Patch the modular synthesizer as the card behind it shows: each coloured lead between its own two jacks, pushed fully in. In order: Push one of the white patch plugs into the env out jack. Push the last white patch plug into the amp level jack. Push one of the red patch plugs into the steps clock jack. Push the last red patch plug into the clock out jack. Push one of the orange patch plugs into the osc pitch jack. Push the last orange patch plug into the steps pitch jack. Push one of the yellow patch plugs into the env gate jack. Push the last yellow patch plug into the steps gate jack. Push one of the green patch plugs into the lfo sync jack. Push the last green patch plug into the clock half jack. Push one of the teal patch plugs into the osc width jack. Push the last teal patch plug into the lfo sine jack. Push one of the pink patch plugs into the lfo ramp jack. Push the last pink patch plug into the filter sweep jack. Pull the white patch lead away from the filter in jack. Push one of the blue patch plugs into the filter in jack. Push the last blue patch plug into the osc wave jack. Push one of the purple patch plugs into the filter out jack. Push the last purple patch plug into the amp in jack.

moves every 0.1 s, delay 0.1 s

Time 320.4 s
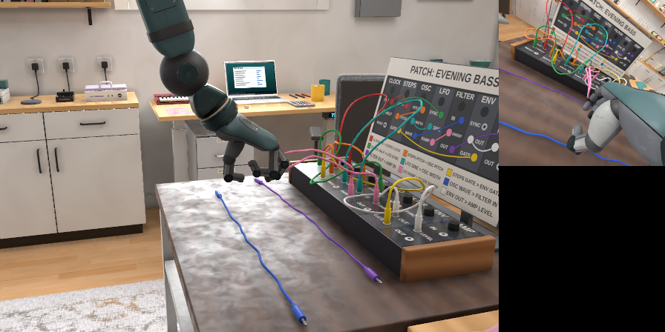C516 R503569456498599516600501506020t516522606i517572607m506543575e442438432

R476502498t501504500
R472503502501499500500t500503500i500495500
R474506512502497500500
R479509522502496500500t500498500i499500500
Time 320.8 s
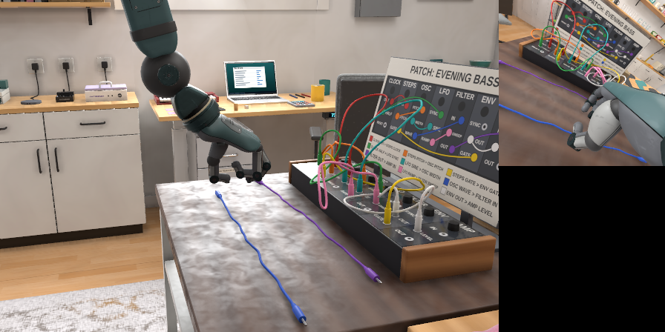C516 R494569455498599517600501507013t517526606i518566607m506543575e439436432

R485511531503495500500t500503499i500496499m500500499
R489512536503495500500t500503500i500499500
R492513540503494500500
R493514543504494500500t501504499i501496499
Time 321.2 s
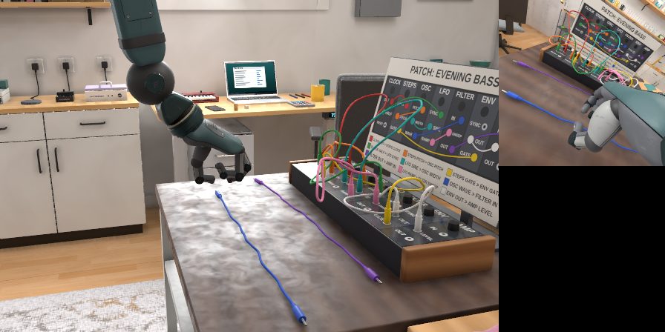C516 R487573466497598520599500513009t517529606i518563607m506543574e440439439

R496515544504494500500t501509496i502490495m500500497
R498516543503494501500t500501500i500498500m500501500
R500515537502495501500t500498502i499504502m500500501
R502512530501496500500
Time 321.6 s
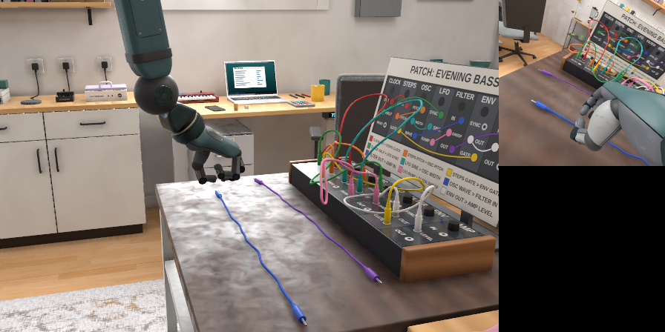C516 R485578481495597524598500521001t518534604i519557605m506543572e441445450

R502509520501497500500
R502506513500498500500t500499500
R501504507
R500502504
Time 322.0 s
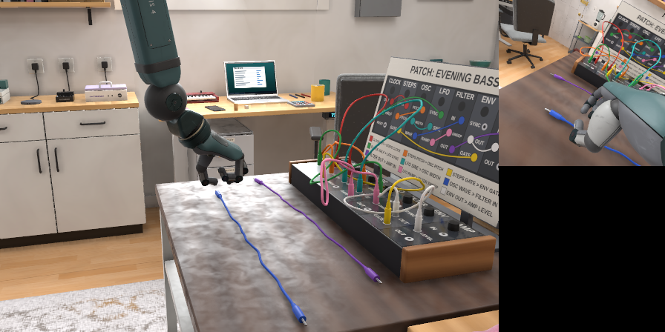C516 R486582493493597525597500526007t518531607i518563608m506543574e442450455

hold
hold
hold
R499506505500499499500
R498510511500497500500
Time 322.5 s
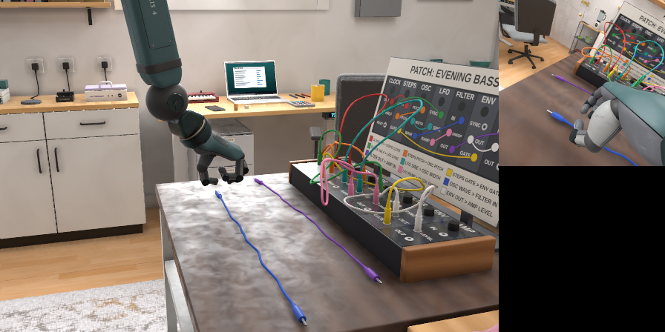C516 R486583494493597525596500527007t518531606i518563608m506543574e442450455

R496516516500496500500
R495519518500496500500
R496519514500497500500
R498517509
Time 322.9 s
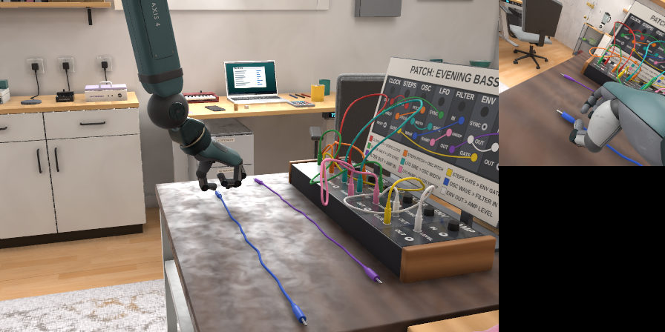C516 R484588500492597524595500531007t518531606i518563608m506543574e443455460

R499512504
R500508501
hold
R500503500
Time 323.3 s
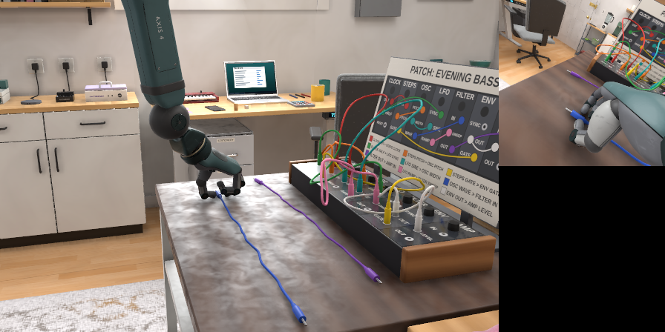C516 R484593502491597524595500533007t518531606i518563608m506543574e444460462

Rt500505500i501495500
hold
hold
Ri500495500
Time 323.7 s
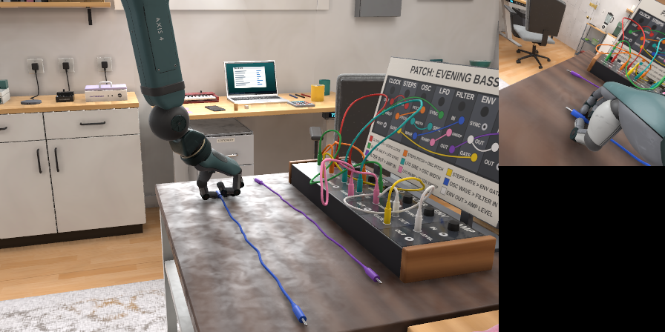C516 R484593502492597524595500532002t518534606i519559608m506543574e445460462

Ri500495500
Rt500497500i499500500
Rt501504497i501496497m500500499
Rt501511494i502490494m500500497
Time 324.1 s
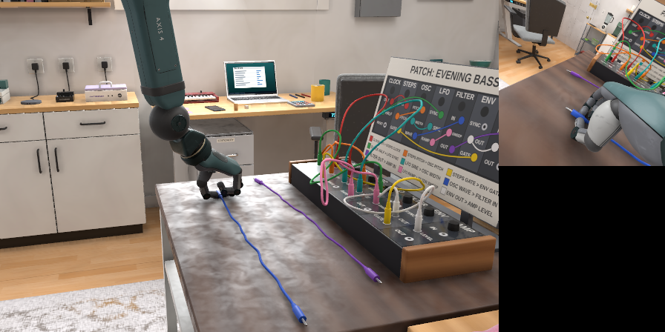C516 R484593502492597524595500532001t518534606i519557608m506543574e445460462

Rt502516491i503486491
Rm500500497
Rt501512494i502489494m500500497
Rt500507497i501492497m500500497
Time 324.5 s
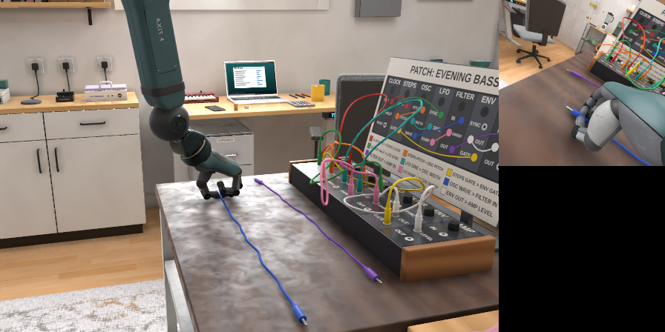C516 R484594502492597524595500532000t518537605i519555606m507543571e445460463

Ri501493497m500500497
Rm500500497
R500499500500499500500t501508496i502491496m500500497
R500492500499498499500t501509496i501491495m500500497
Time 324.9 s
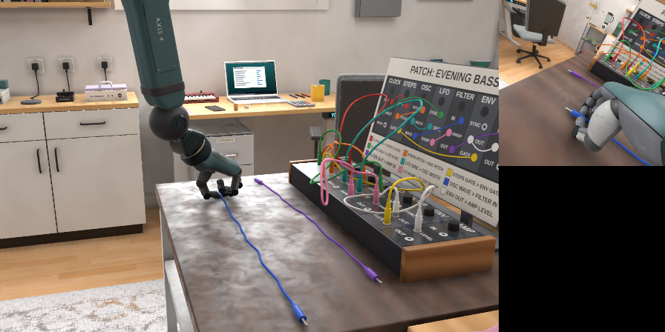C516 R484593502492597524595500533000t518536605i520555607m507543567e445460462

R501484499498496497500t501506498i500494497m500500497
R505476498497494494500t501504498i500496497m500501498
R510471495496493492500i501496498
R514470493495492491500m500501499
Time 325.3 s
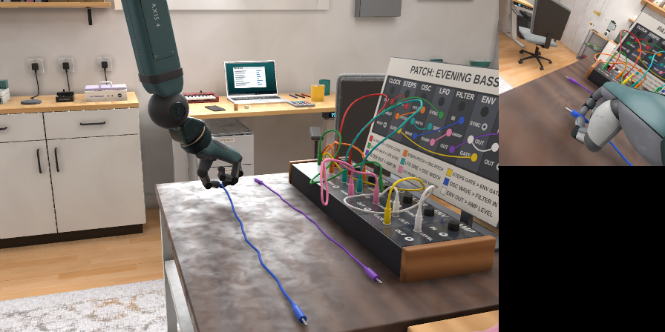C516 R485585501496598521592496539000t518536606i519555607m507544563e442455460

R518471491494491489500t500504498m500501499
R520472489492490488500
R522473488492490488500
R524473487491490487500
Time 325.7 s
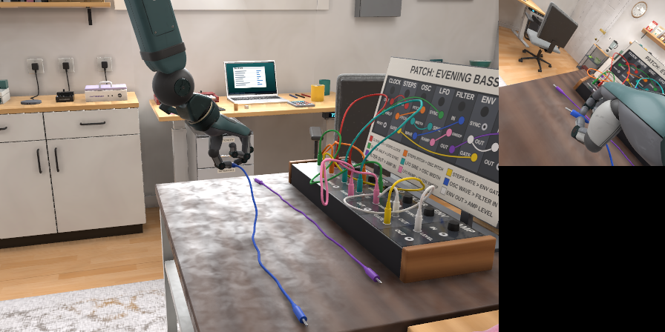C516 R493573497509599512584486552000t518536606i519555608m507545562e439446454

R526475486491491487500
R527477485490491487500
R530479483489492487500t500503499
R532481482489492487500t501504498
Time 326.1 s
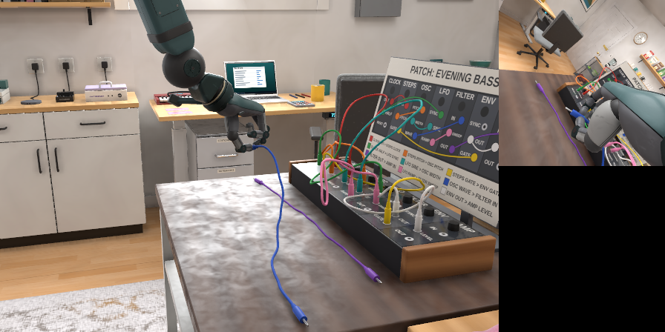C516 R505562491527596501573479565000t518536606i519555608m507545562e437441448

R535484480489493487500
R537486479488494487500t501505498i501495497
R539489478488494487500t501506497i501494496
R540491477487495487500t500507497i501493496
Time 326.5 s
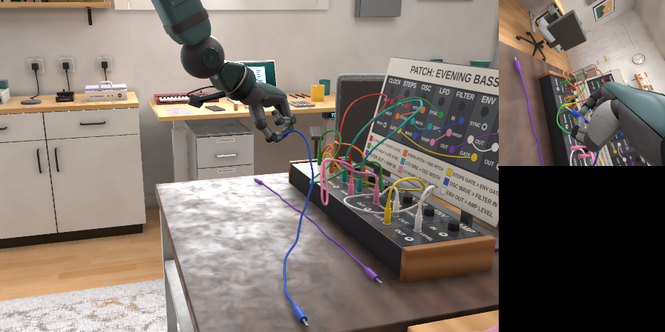C516 R520555483545589489562478575000t518536606i519555608m507545562e439440444

R542492476487495487500t500508496i501492495
R544493476487496487500t501509496i502491495
R545496475486496488500
R545497475486496488500t501510495i502490494
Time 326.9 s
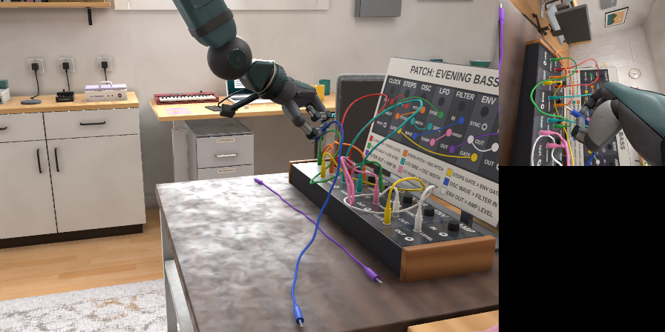C516 R539551473561576477553482583000t518536605i520555607m507545562e444444440

R544499475485497489500
R543501475485497489500
R542504476485497489500
R540508478485497489500
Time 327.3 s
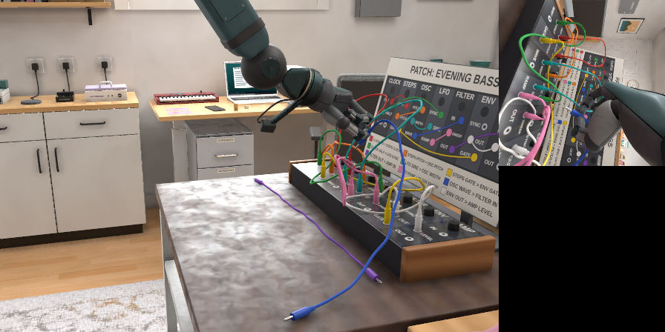C516 R558550462574559466546493588000t518536606i521555607m507545562e452451437

R534516481485497490500
R524530487487497492500
R514539492490497494500
R506538497494498496500
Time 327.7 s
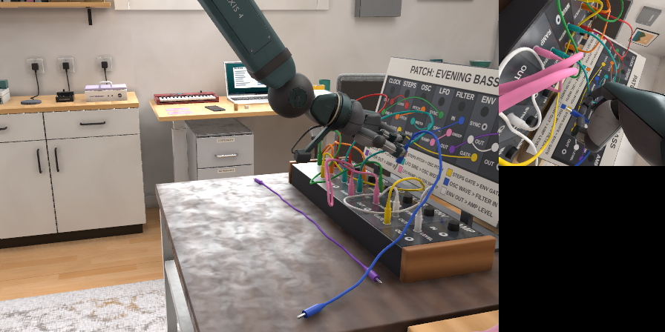C516 R571557455582542460542505591000t518536606i522555607m507545562e460464435

R501530499497499498500
R499520500t501508496i499492496
R499512501t500504498i498495498
R500507501
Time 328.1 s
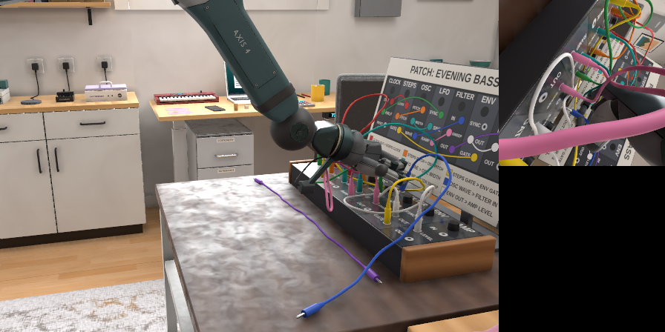C516 R572568454583538460541507591000t518536606i521555608m507545562e464475436

hold
hold
hold
hold
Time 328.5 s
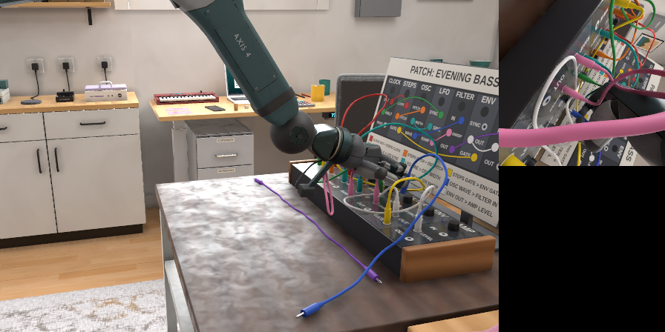C516 R572569455583538460541507591000t518536606i519555608m507545562e465476436

Rt501507497i502492496m500500501
Rt501509496i502491495
hold
hold
R500504500501500501500t501510495i501491494m500500499
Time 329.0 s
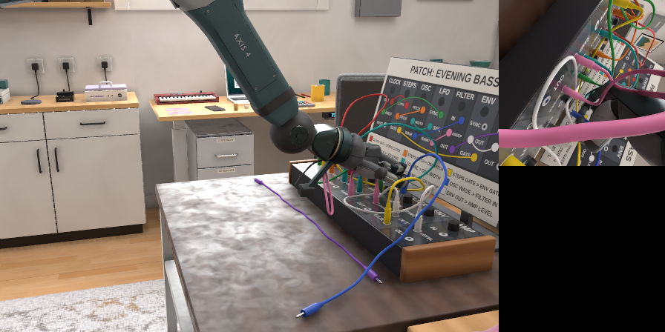C516 R572569455583538460541507591000t518536606i520555608m507545563e465476436

R500507500501501503500
R500507499
R500506499
R500506499
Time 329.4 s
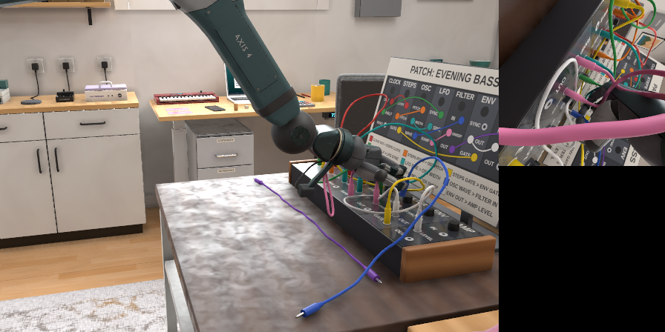C516 R572570455582540460541507591000t518536606i520555608m507545562e465477436

R500506500
R499505500i501490494
R498503500501500500500t502513493i502488492
R497503500502501500500t502514492i502486491
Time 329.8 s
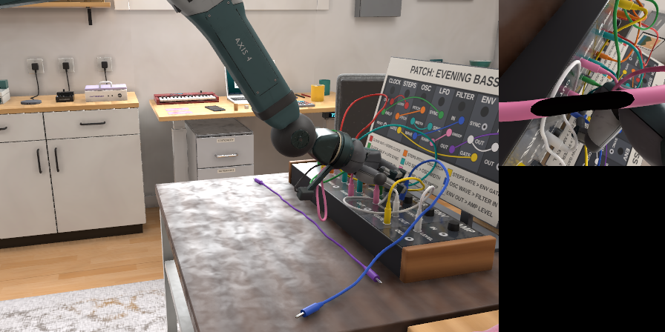C516 R571572455582541460541507591000t517536606i520555608m507545562e465478436

R497503500504502500500t502516491i503485490
R497503499505502501500t503518489i504483488
R497503499505502501500t503520488i504481487
R497503499504502501500i504481486
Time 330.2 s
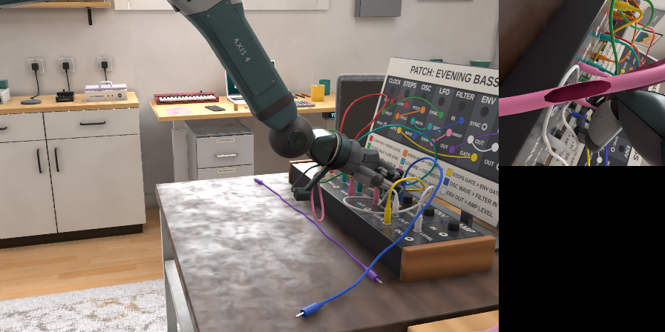C516 R570572455581543460543503590000t517536606i519555608m507545562e465477436

Rt504520487
Rt504520487
R498503500500500500500
hold
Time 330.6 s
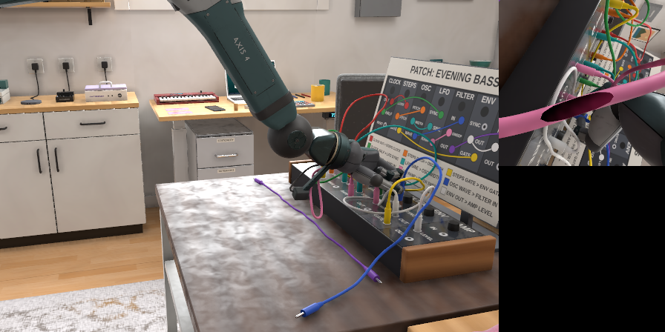C516 R570573455580545461544500590000t516537606i519555609m507545562e465477436

hold
R498505500
R497507500
R497509500t504519488i504481487
R497510500
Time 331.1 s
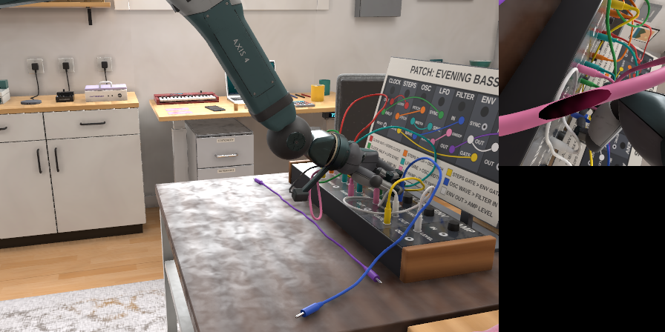C516 R570573455580545461544500590000t516537606i519555609m507545562e465477436

R498509500
hold
R499505498t504514492i503487490m500499503
R499502497t503504497i501497496m500498507
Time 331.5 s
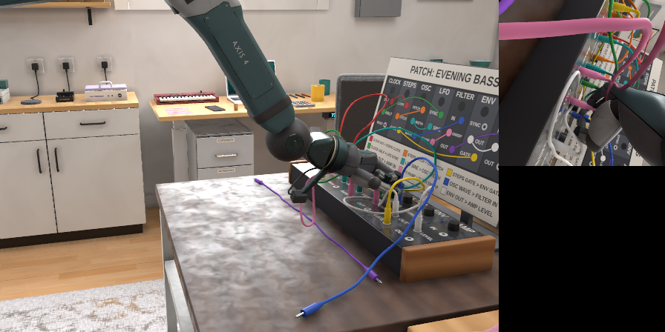C516 R569574455580546461544499590000t515537607i518555609m507545562e465478436

Rt502497500i499505498m500500508
R499501497500500499500t502496500i499506499m500500508
R500498498501500496500t501495500i499506499
R501495499502500493500t501496500i499505500m500499503
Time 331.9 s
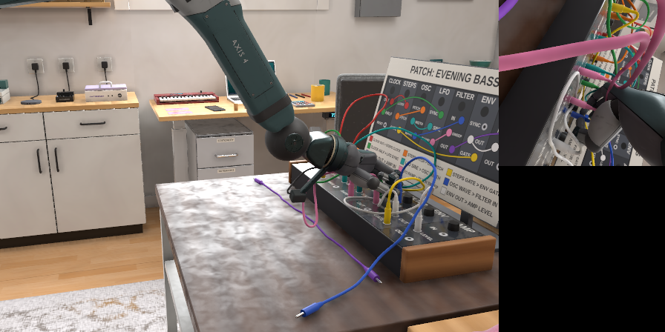C516 R569574455580546461544499590002t517535606i518559607m507544571e465477436

R500493499503501492500t501497500m500500502
R500492499503501492500t501498501
R500494499502500494500
R500498500501500497500
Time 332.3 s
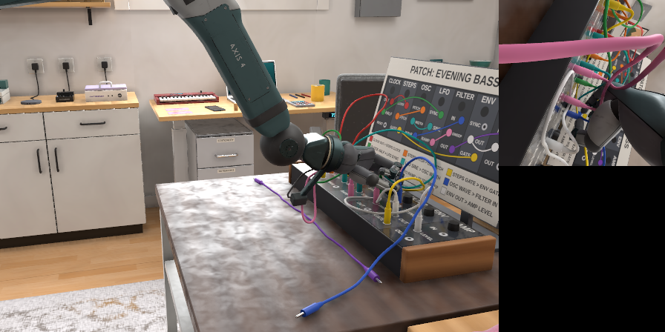C516 R569570455584539462544491589006t518532606i518563607m507544574e465478436

Ri500499500
R500501500500500499500i500498500
Rt500500501
hold
